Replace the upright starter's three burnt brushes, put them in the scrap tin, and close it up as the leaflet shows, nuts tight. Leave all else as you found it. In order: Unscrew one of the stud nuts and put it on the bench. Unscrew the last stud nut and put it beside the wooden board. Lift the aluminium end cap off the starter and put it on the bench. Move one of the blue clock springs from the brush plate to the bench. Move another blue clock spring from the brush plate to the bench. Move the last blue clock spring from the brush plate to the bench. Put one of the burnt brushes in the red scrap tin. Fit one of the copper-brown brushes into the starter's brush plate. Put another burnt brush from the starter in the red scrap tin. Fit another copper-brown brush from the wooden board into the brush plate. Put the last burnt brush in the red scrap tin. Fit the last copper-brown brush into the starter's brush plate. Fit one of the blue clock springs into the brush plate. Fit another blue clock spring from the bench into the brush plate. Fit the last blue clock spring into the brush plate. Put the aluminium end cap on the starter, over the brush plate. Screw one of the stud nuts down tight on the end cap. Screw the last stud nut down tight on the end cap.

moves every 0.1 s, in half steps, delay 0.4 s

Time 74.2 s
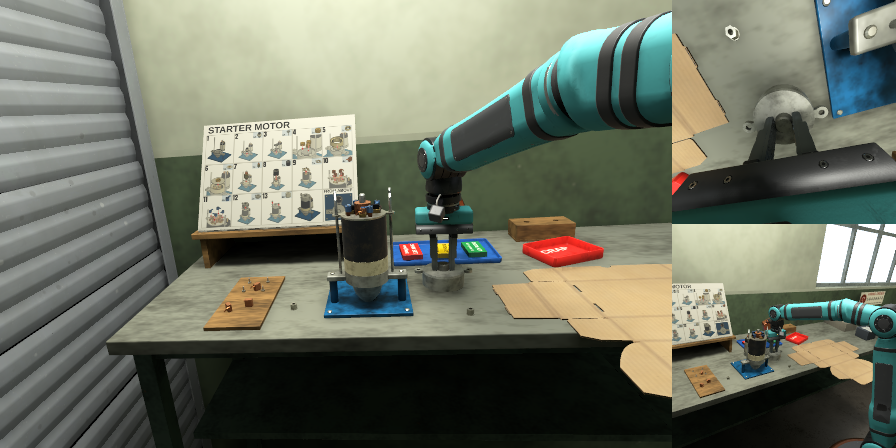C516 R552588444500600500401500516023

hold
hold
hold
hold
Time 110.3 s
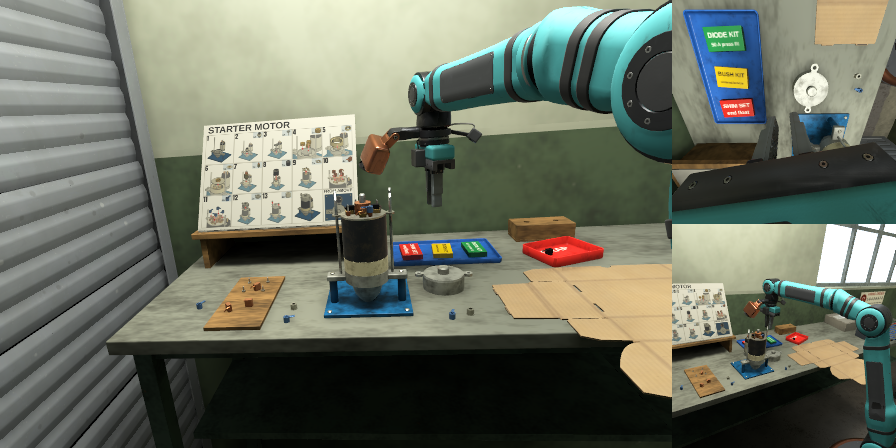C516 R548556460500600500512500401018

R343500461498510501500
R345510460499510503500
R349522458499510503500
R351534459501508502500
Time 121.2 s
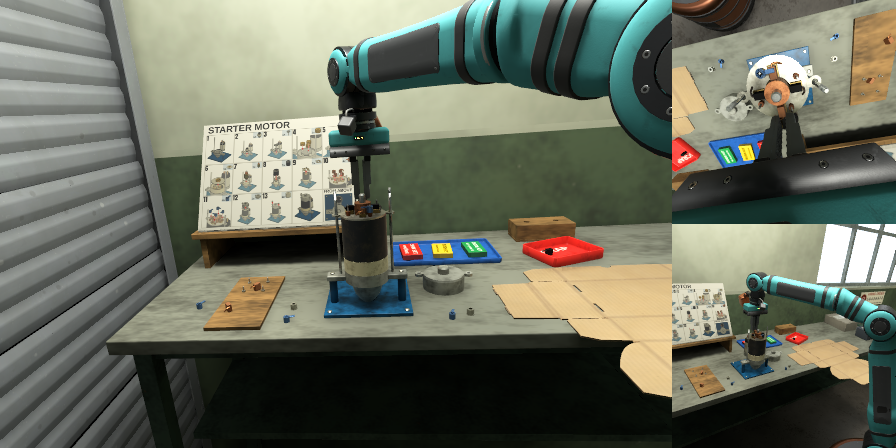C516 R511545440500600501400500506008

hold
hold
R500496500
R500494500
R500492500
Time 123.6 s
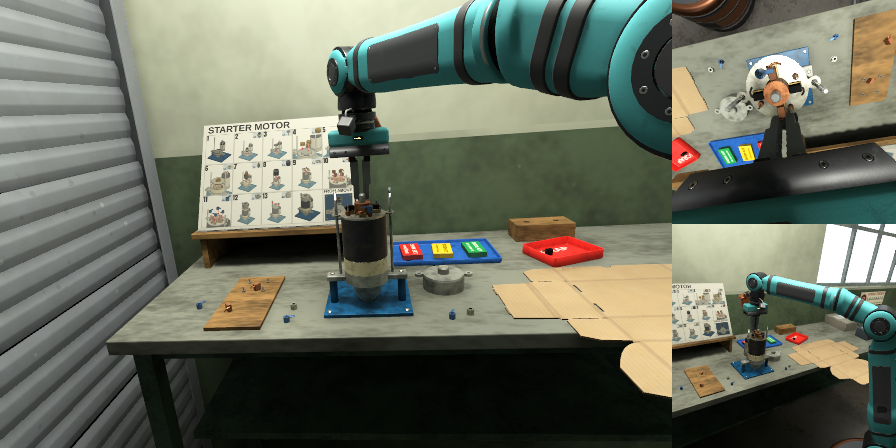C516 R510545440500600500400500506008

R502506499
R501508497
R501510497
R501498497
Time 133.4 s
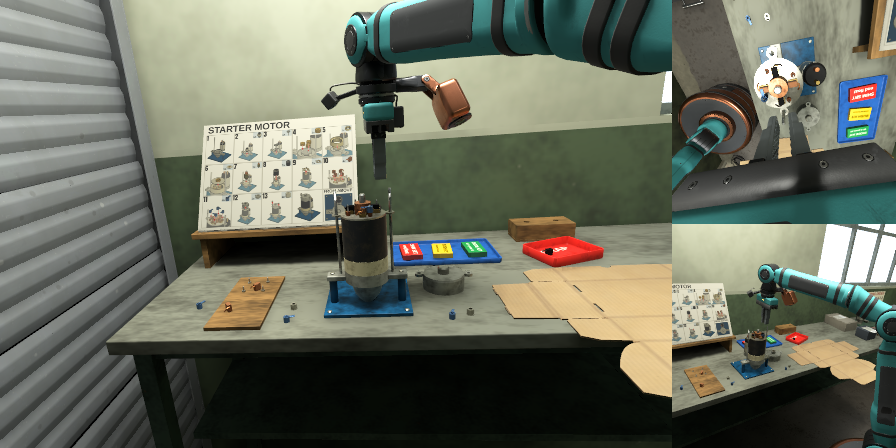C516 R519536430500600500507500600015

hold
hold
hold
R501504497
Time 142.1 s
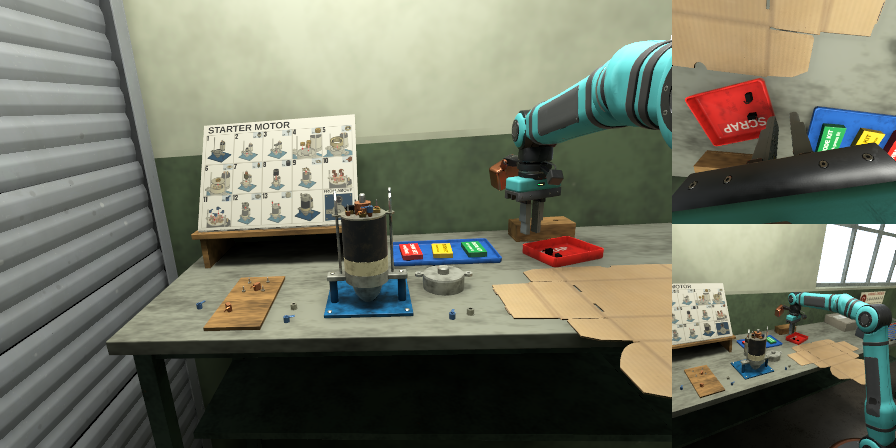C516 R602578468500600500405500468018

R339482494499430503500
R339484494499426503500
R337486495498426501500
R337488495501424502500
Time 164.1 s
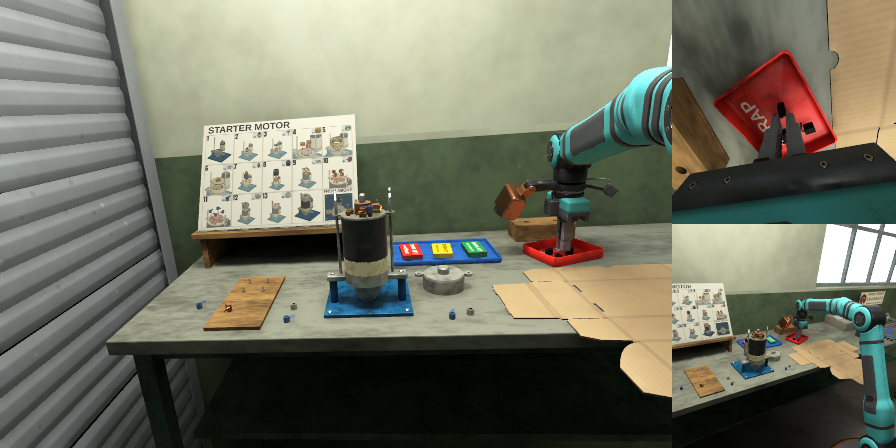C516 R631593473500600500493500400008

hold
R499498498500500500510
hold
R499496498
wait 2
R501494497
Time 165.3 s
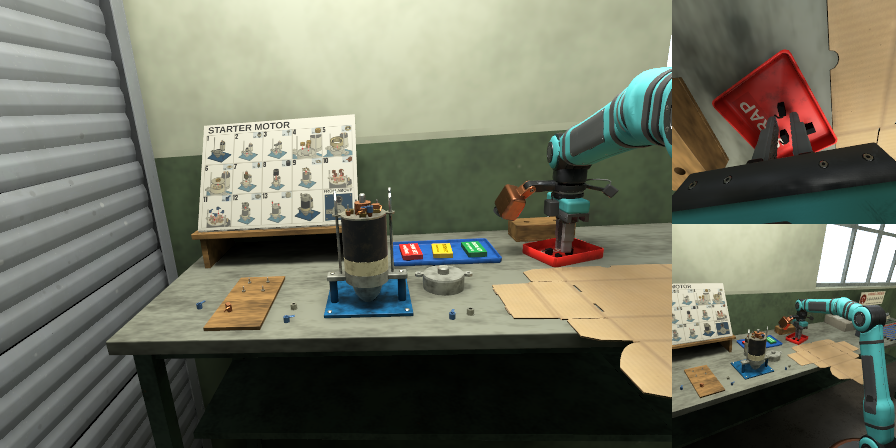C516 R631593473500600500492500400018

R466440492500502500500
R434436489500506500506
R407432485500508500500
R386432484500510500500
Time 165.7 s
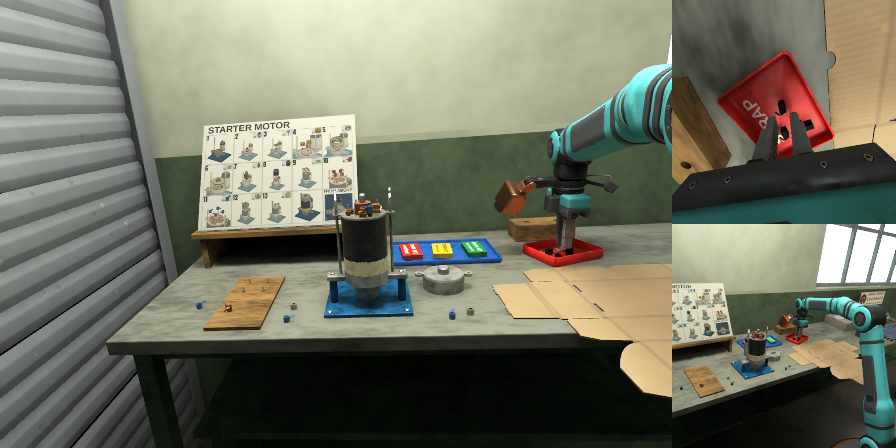C516 R631590473500600500492500400018

R369434479500512500500
R359438478500516500500
R351442475500518500500
R349446476501518502500
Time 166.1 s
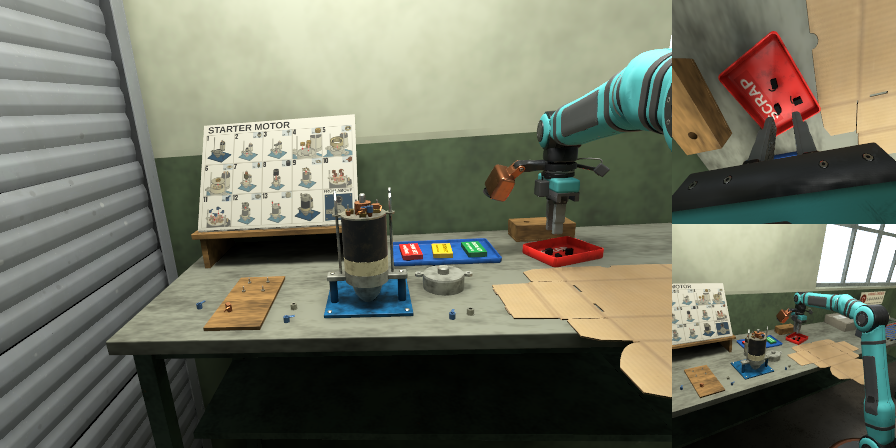C516 R622580471500600500490500401024

R347448476501520502500
R347452476501520502500
R346454474500522500500
R345458472500522500500
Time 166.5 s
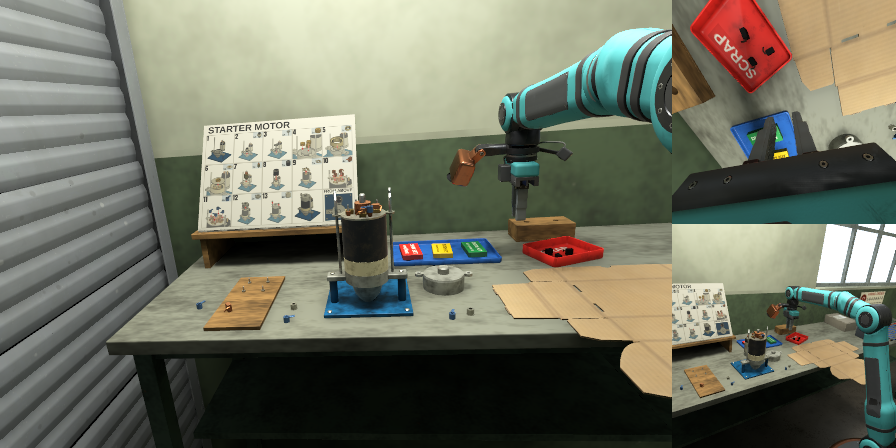C516 R594568467501600500479500402024

R345460472501524502500
R345464472501524502500
R344466470499526503500
R343472469499526503500
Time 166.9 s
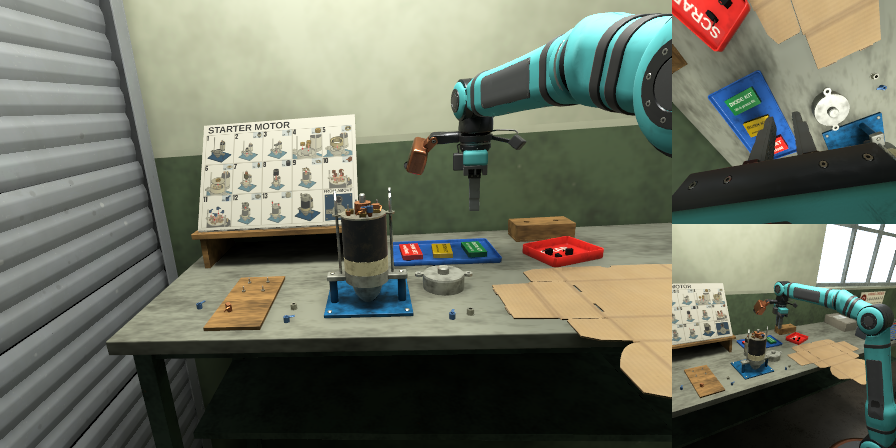C516 R571560463501600500469500405024

R342476467499526503500
R343482464500524500500
R343490461500524500500
R346502458500524500500
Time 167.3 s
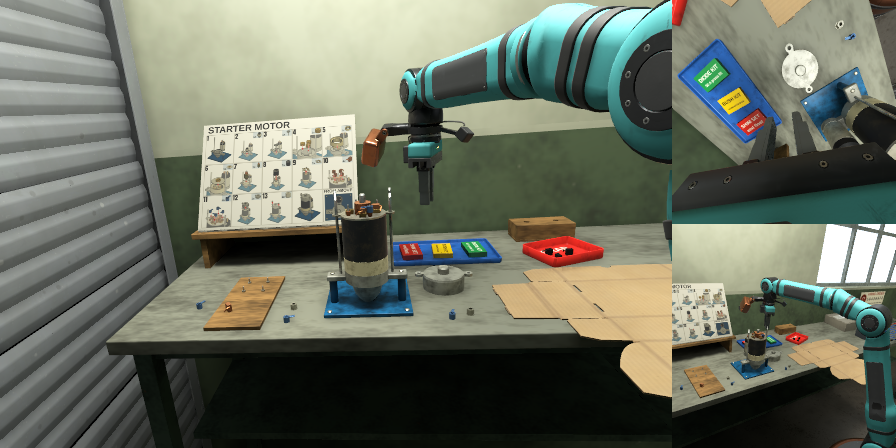C516 R540553458500600500453500412024

R348510454501524502500
R351522450501524502500
R353532449501522502500
R356544447499522503500
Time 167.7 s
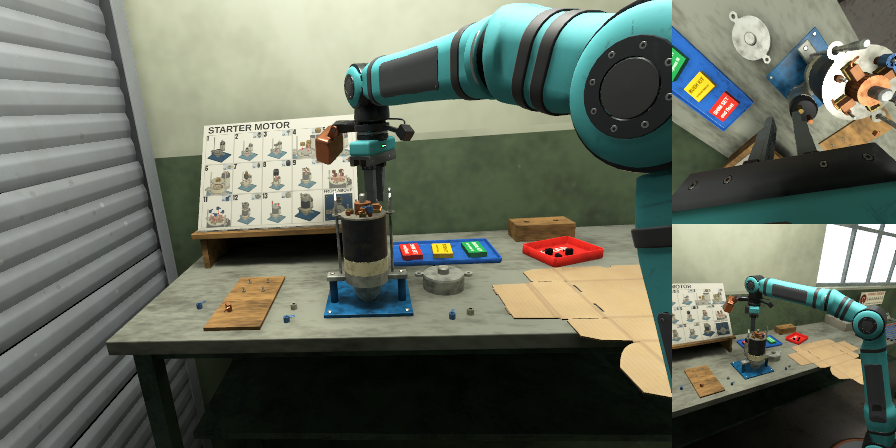C516 R512551452501600500440500420024

R360554445499520503500
R364562445498518501500
R369566445500516500500
R376572450500516500500
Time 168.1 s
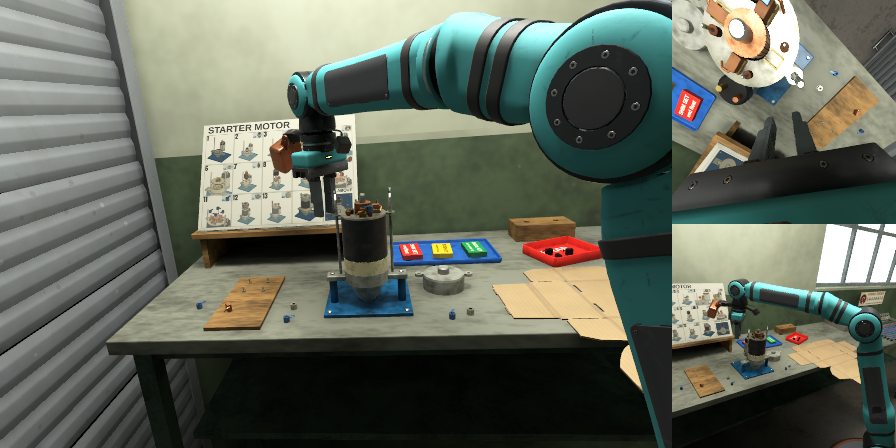C516 R488554444501600500430501429024

R387572453501514502500
R404570460499512503500
R422566468499508503500
R449558478
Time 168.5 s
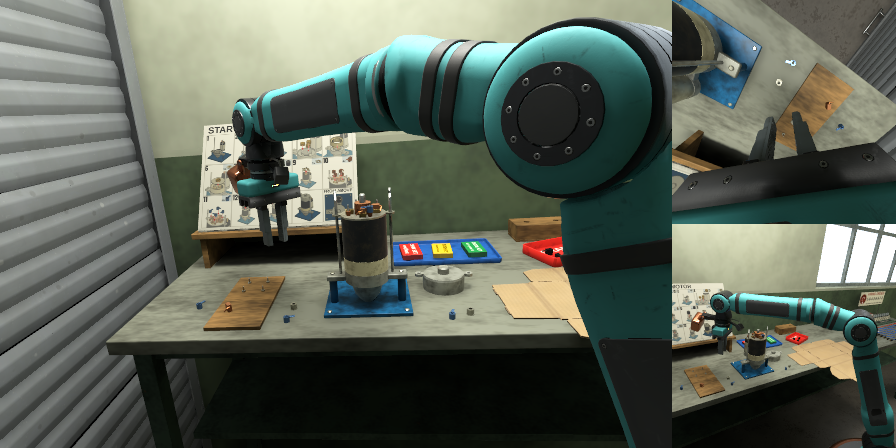C516 R464565435501600500422500437024

R474548490501502502500
R491536500
R498524505
R499514507
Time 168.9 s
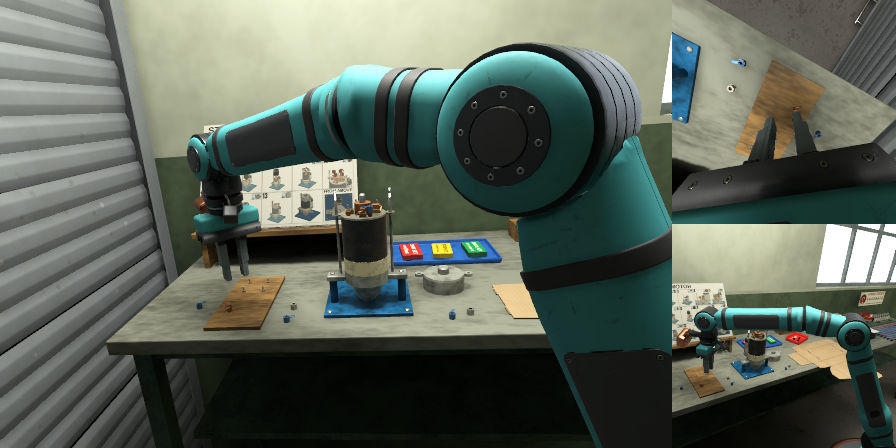C516 R445578427501600500417500444024

hold
hold
hold
hold
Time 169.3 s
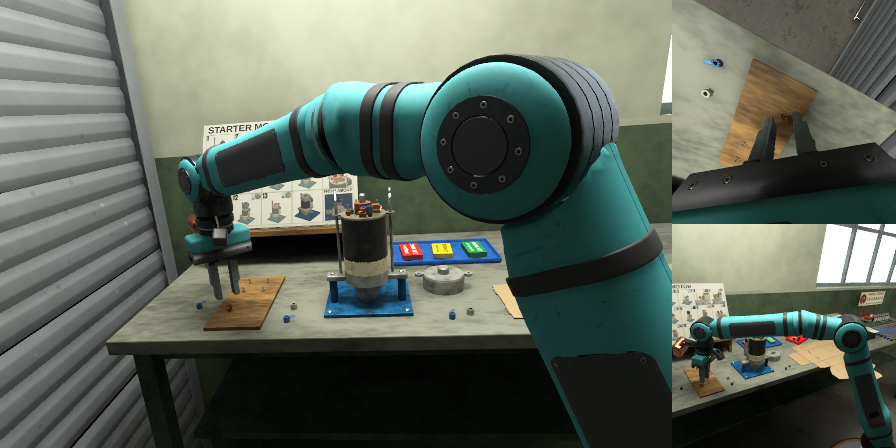C516 R441587426500600500417500444024

hold
R504496500
R506496499
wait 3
R501504497500512500494
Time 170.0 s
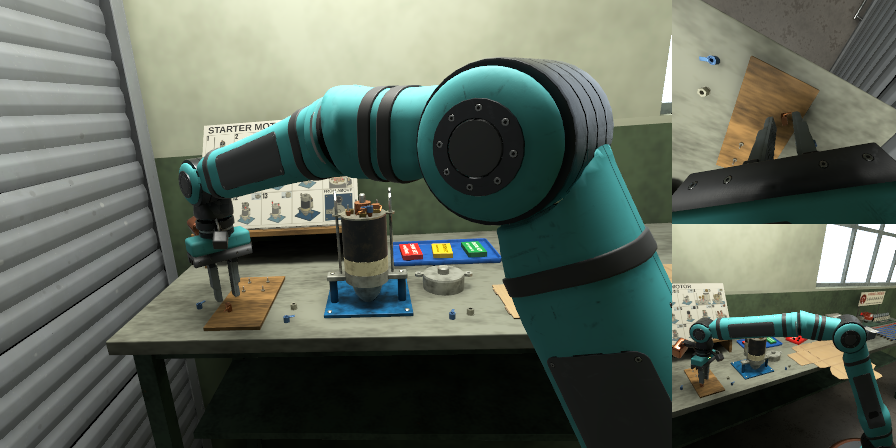C516 R441587427500600500417500444024

R500512496500522500500
R498520497500524500500
R501522497500518500500
R501518497
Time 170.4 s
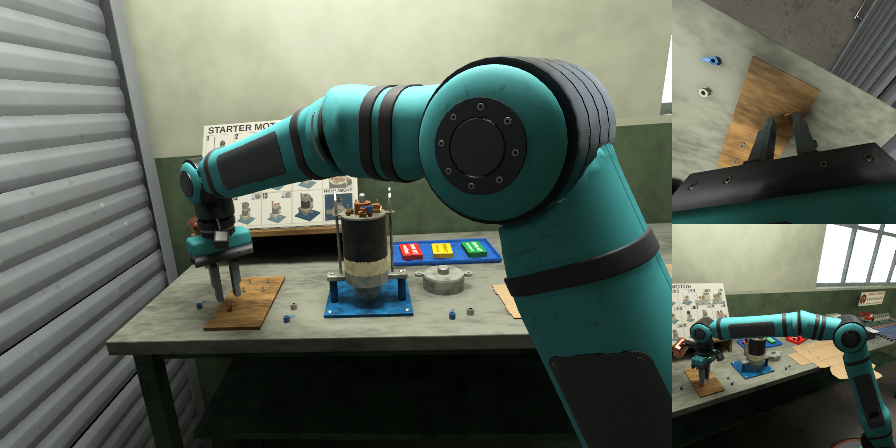C516 R441587427500600500416500445018

R502514499
hold
hold
hold
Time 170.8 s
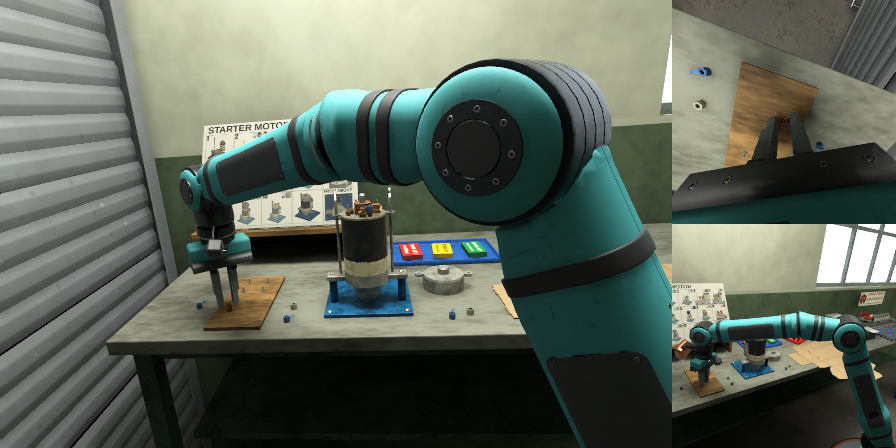C516 R441591426500600500410500456018

R503496498500500500482
hold
hold
hold
hold
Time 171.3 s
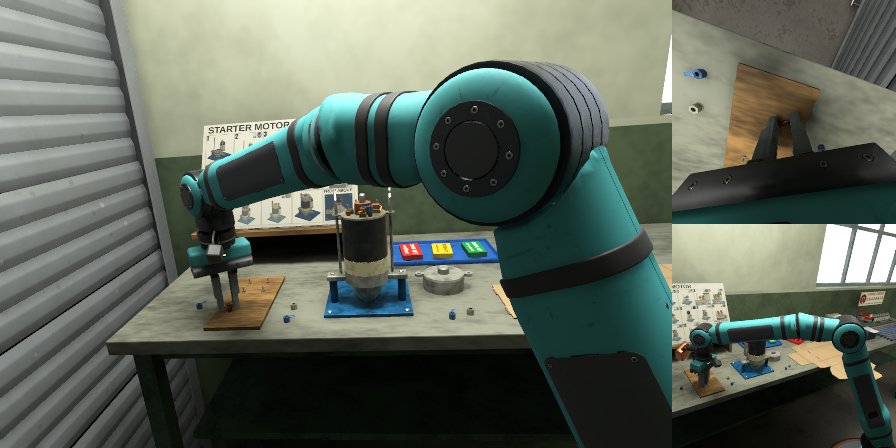C516 R441593426500600500410500456018

hold
R502490499
R502480499
R502464499
R504452500500502500500
R516436500500514500500
R531422501500530500500
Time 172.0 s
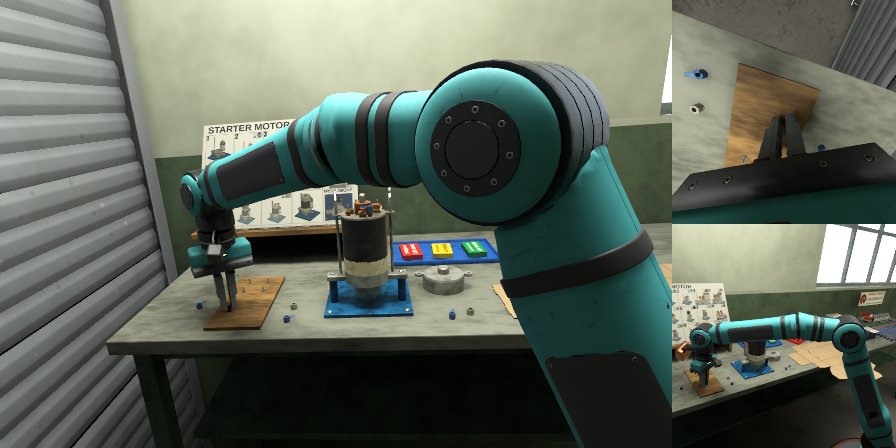C516 R441592426500600500410500456008

R552404503500550500500
R568394503500568500500
R584386506500584500500
R595382506500596500500
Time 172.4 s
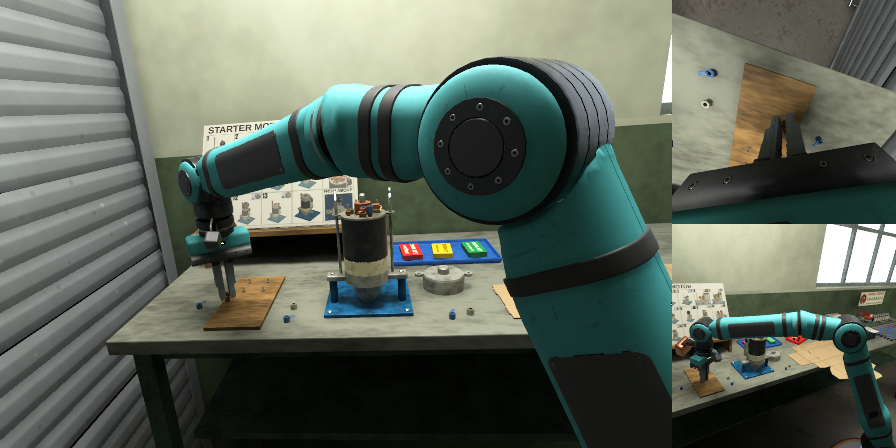C516 R442584427500600500408500460008

R602380507500604500500
R610382508500610500500
R612388508499614498500
R612396508499616498500
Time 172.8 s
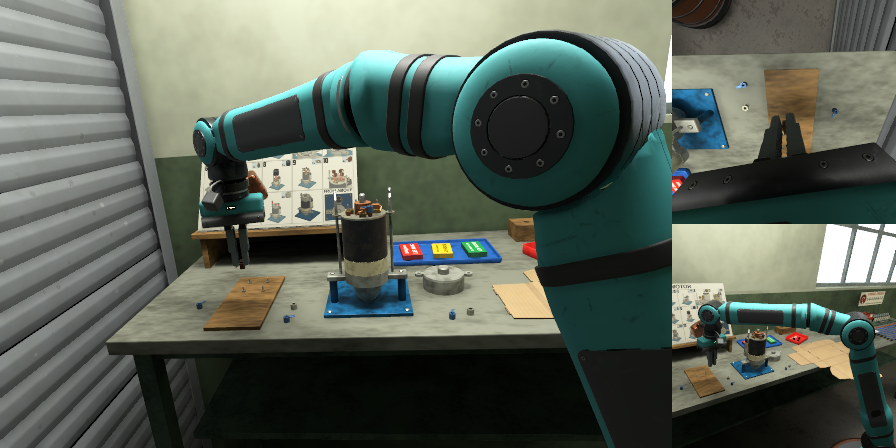C516 R452568427500600500400500495008

R611408509499612498500
R605422508499606498500
R595442506499596498500
R585464505499584498500
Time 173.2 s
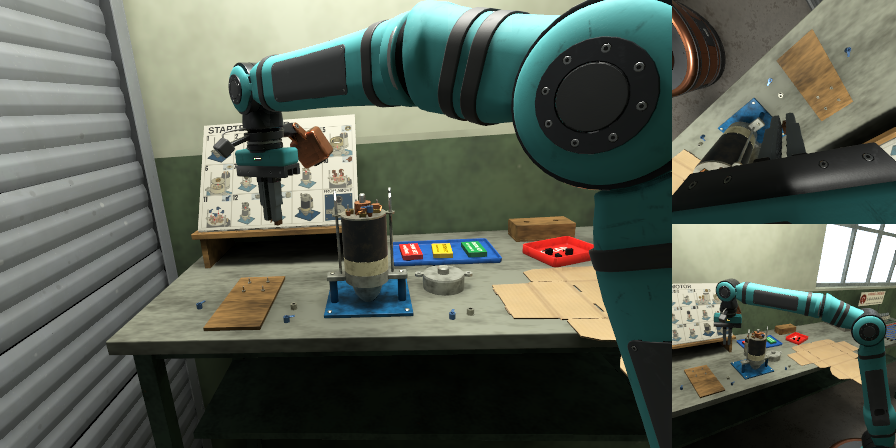C516 R473545429499600500424499565008

R567490506499568498500
R550510504499550498500
R531528501500530500500
R515540498
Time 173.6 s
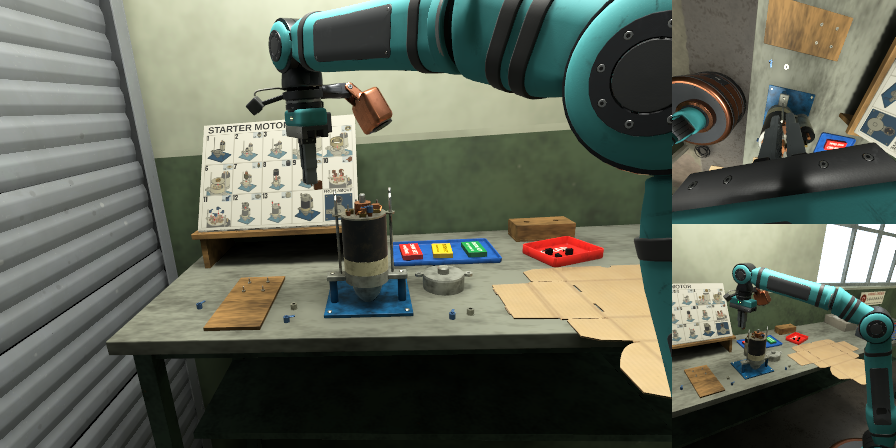C516 R489533431499600500472500596008

R511540496
R511532496
R511516496
hold
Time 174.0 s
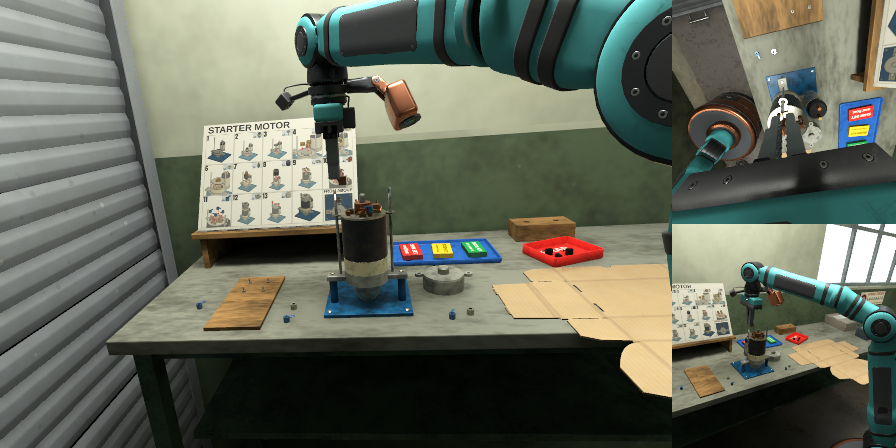C516 R499534432500600500507500600008

hold
hold
R501496497
hold
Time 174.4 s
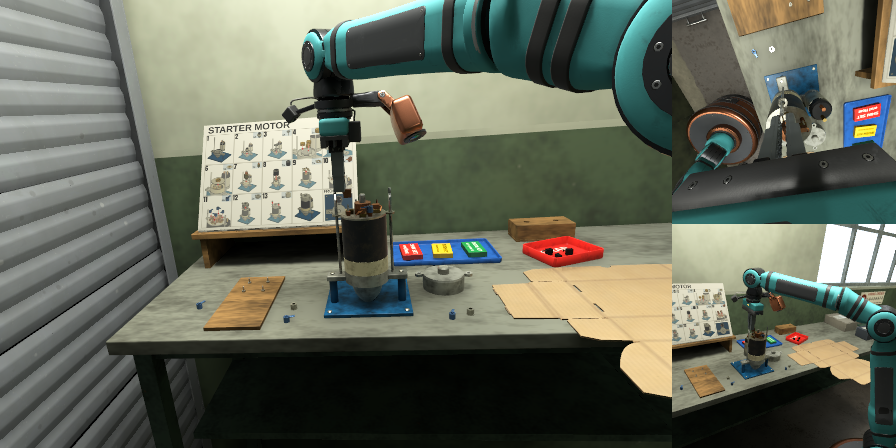C516 R500540431499600500508500600008

hold
R501498497
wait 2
R499500498
R499504498500502500500
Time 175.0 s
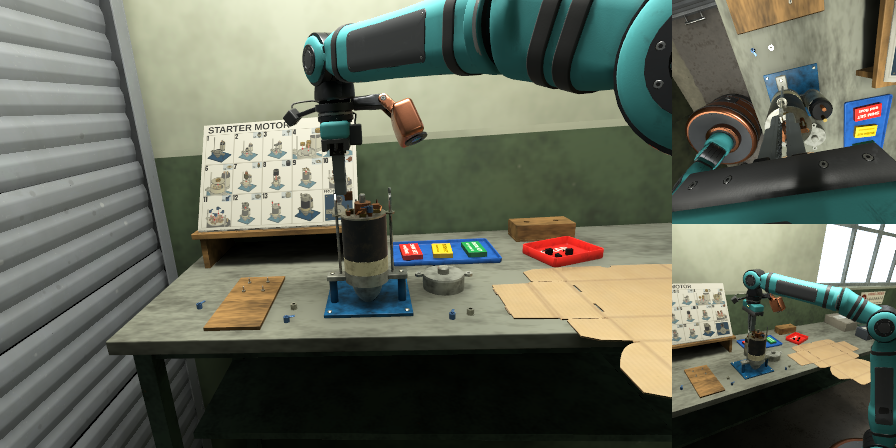C516 R500540431500600500508500600008

R499508498
R501510497
R501510497
R503510498
R503510498
R503510498
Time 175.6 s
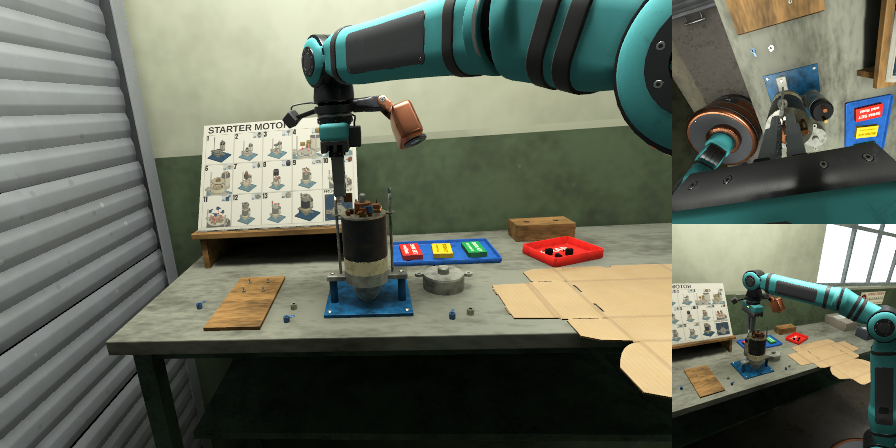C516 R500541431500600500509500600008

R502510499
R502510499
R502510499
R501512497
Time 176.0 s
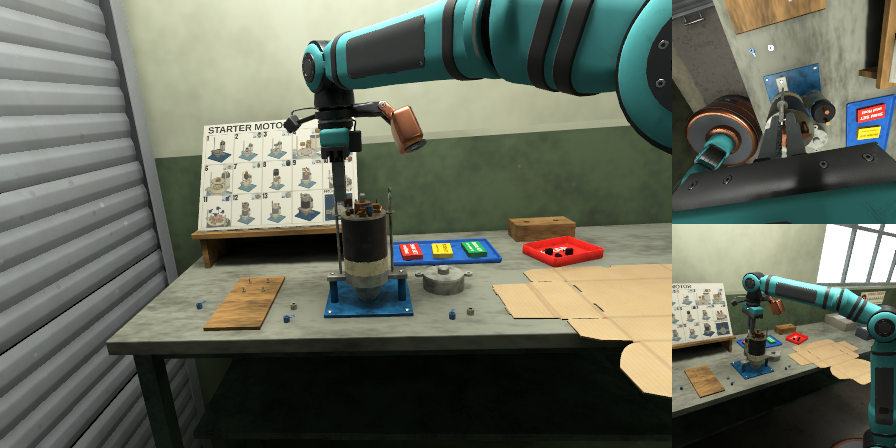C516 R500544431500600500509500600008

R502498499
hold
hold
R501498497
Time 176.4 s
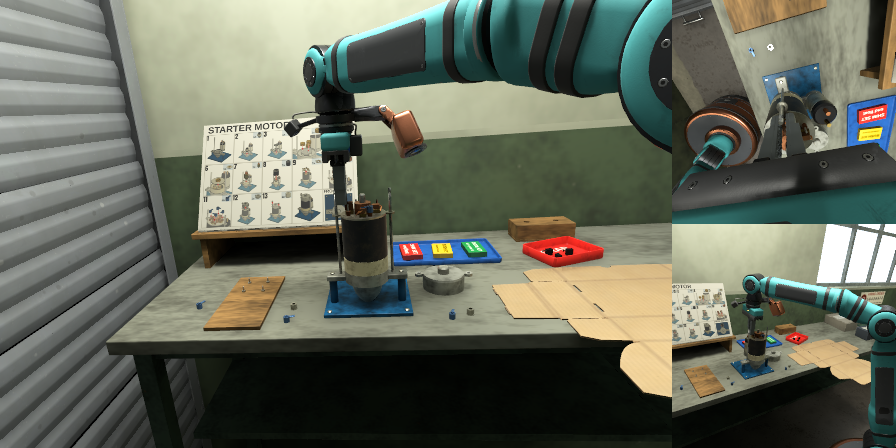C516 R500545431500600500509500600008

hold
hold
R501496497
R501494497
R502492499
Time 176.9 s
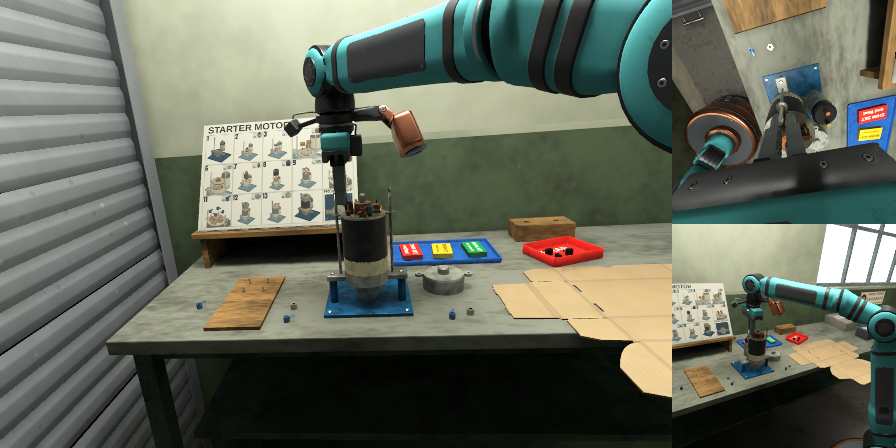C516 R500545431500600500509500600008

hold
R502496499
R501502497
R501506497
R502508499
R502508499
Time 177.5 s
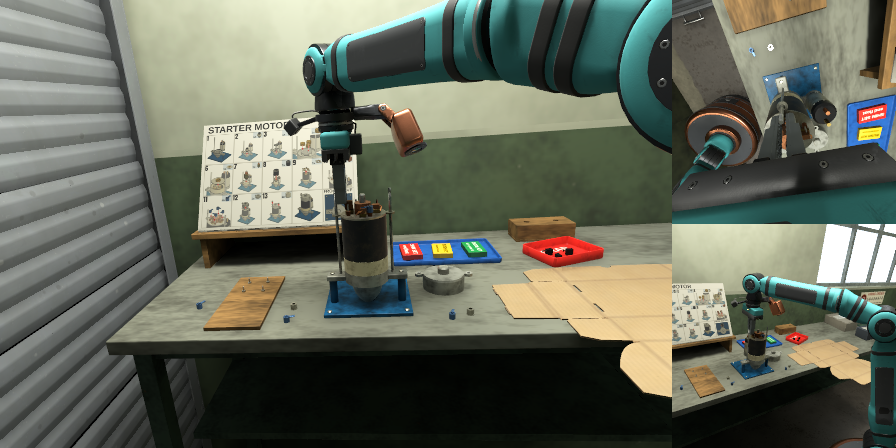C516 R500544431500600500509500600008

R502512499
R502498499
hold
hold
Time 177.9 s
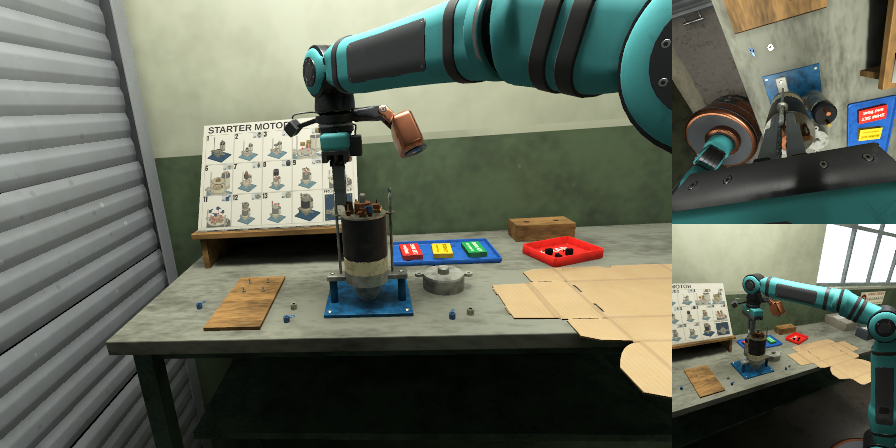C516 R500545431500600500509500600008

hold
hold
hold
hold
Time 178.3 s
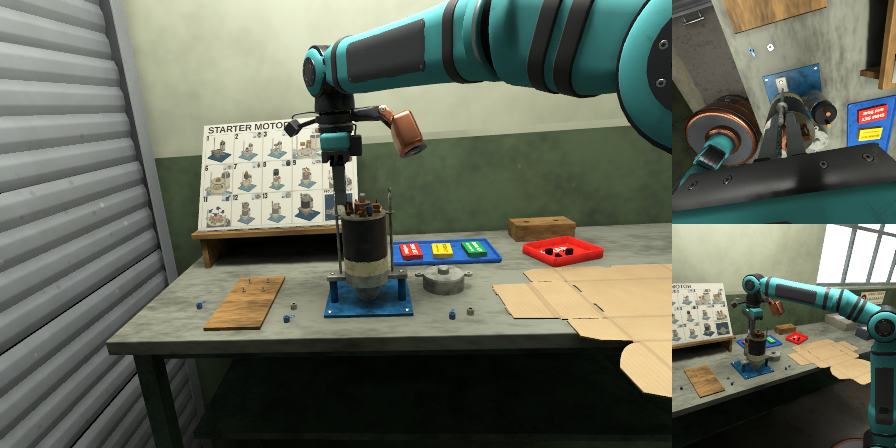C516 R500545431500600500509500600008

R501494497
R502492499
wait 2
R502502499
R502506499
R502510499
R502508499
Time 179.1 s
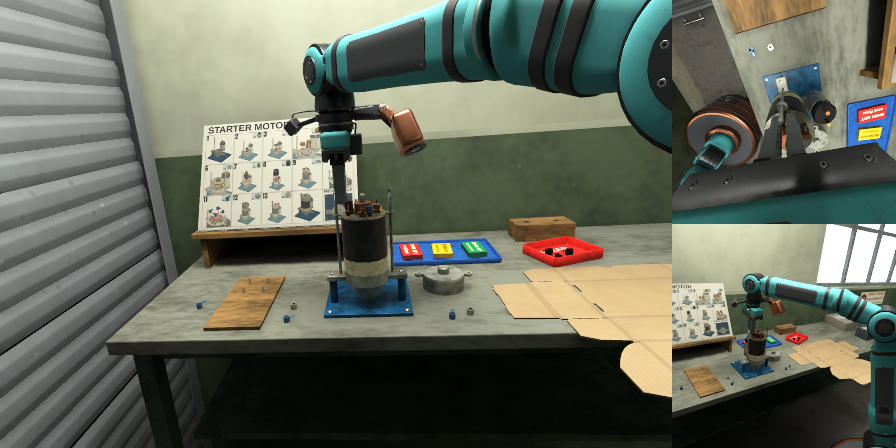C516 R500544431500600500509500600008

R502498499
hold
hold
hold
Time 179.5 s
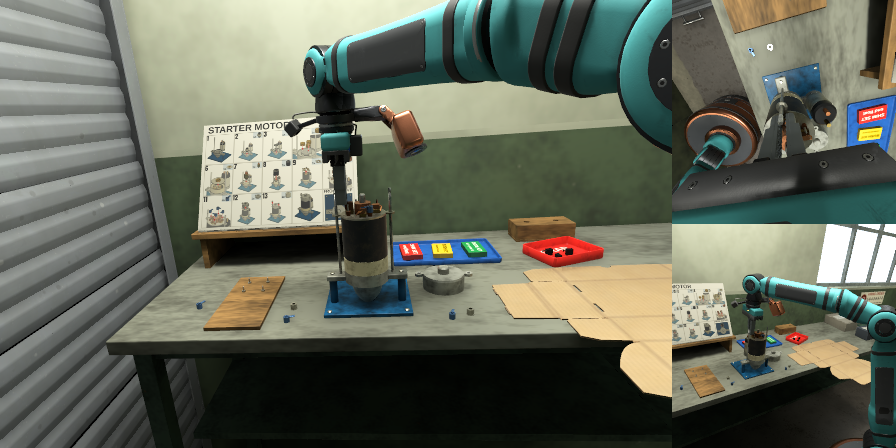C516 R500545431500600500509500600008

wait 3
R502496499
R502492499
R501492497
R502494495
R502500495
R503504496
R501506497
R502508499
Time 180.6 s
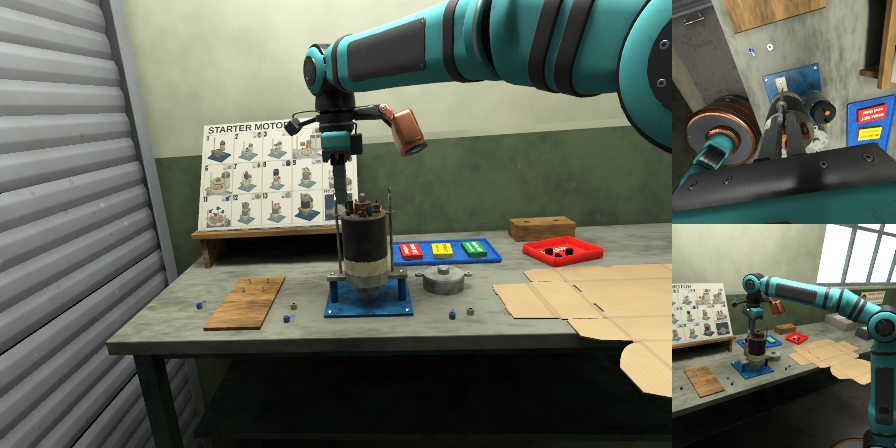C516 R500544431500600500509500600008

R501510497
R502498499
hold
hold
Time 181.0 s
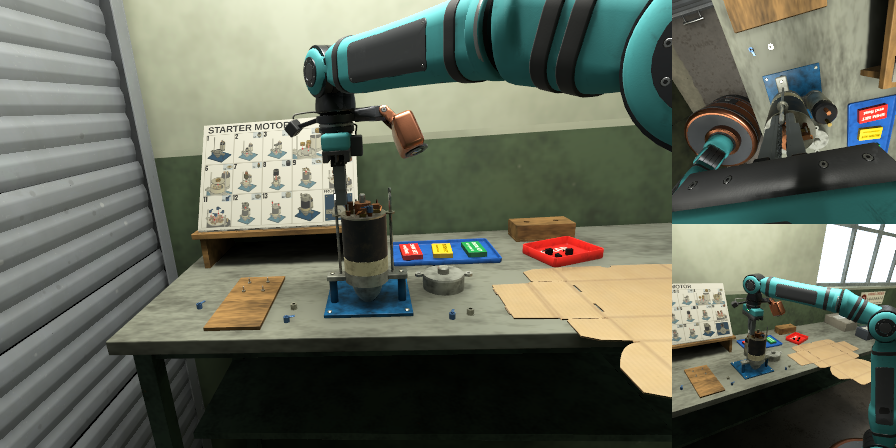C516 R500545431500600500509500600008

R501498497
hold
hold
hold
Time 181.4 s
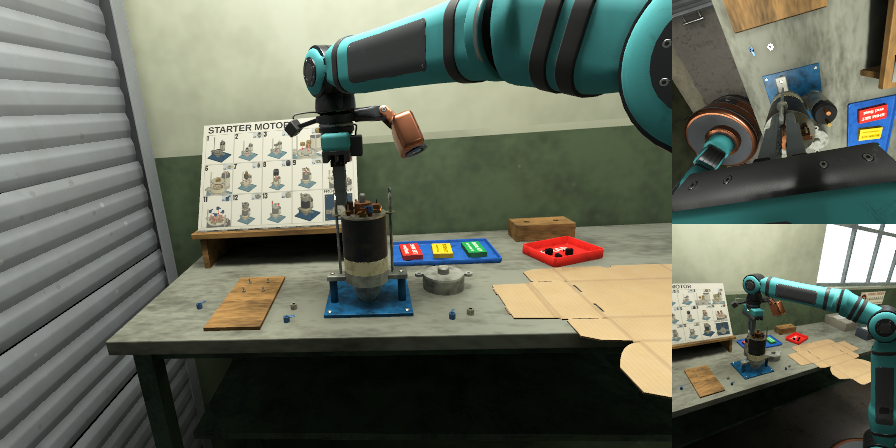C516 R500545431500600500509500600008

R501494497
R501492497
R502492499
hold
R503500501
R502506499
R502508499
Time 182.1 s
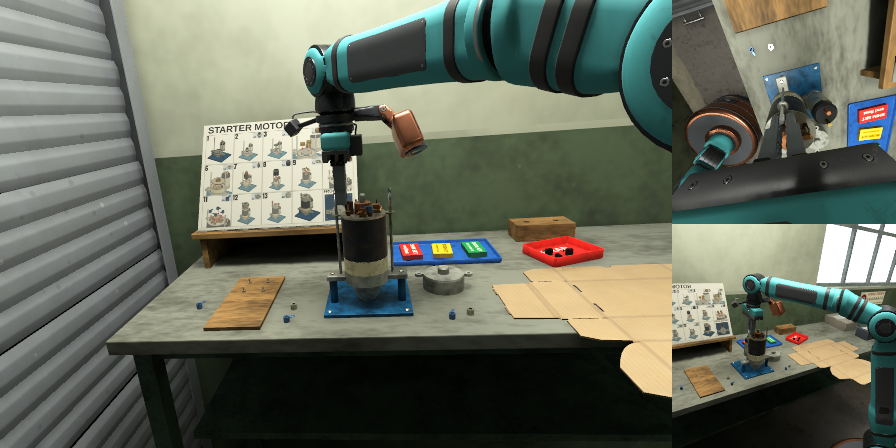C516 R500545431500600500509500600008

R502508499
R501510497
R502498499
hold
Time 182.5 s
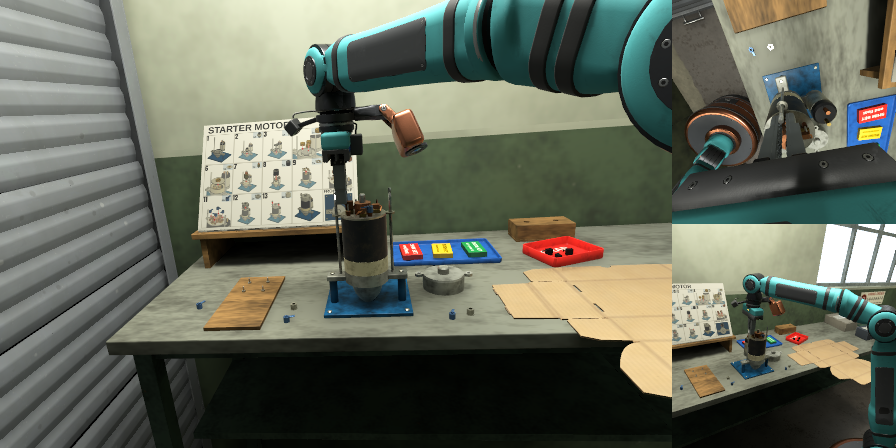C516 R501545431500600500509500600008

hold
hold
hold
hold
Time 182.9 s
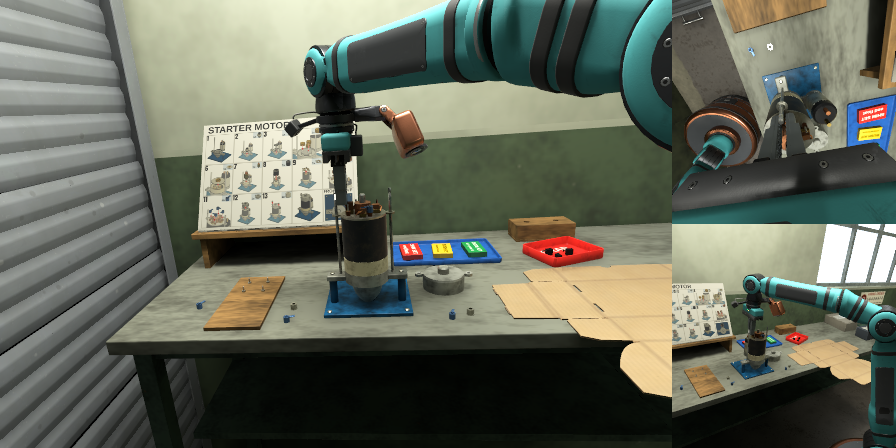C516 R501545431500600500509500600008

hold
R501494497
R501492497
hold
R499496498
R499502498
R499504498
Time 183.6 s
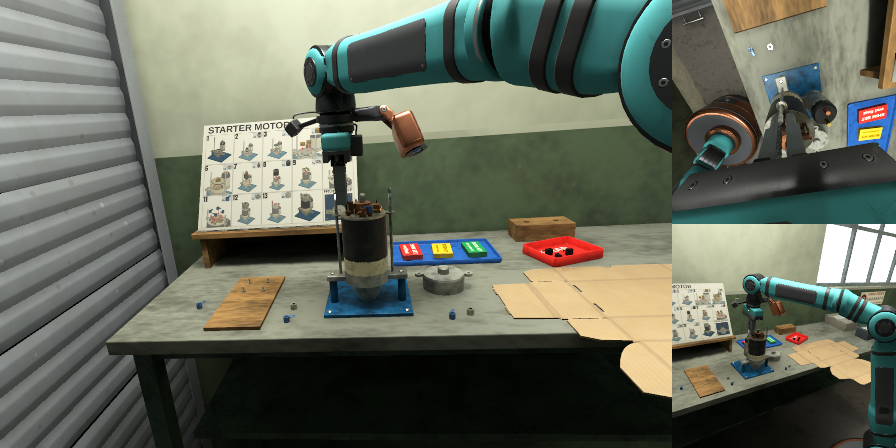C516 R501545431500600500509500600008

R502508499
R502508499
R502512499
R502498499
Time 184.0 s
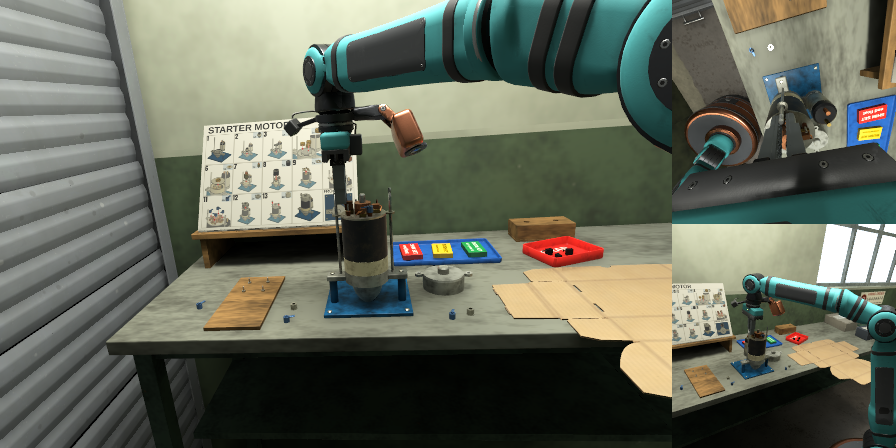C516 R500545431500600500509500600008

hold
hold
hold
hold
hold
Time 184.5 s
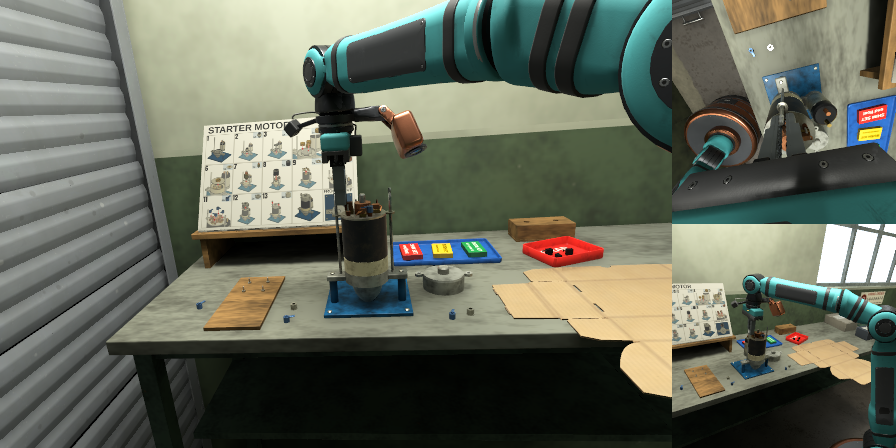C516 R500545431500600500509500600008

R501496497
R501494497
R502492499
R504494500
hold
R503502498
R502506499
